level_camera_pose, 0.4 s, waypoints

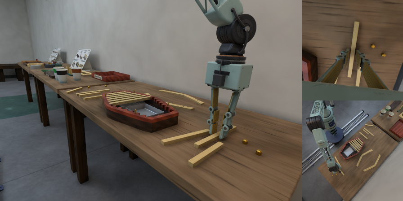R 257 276 578, 0 100 0, 61 0 -79, 28. Camera 307, 1 29 96, 100 -4 0
R564569394500600500561500421028

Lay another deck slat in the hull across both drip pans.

R564569394500600500562500421000
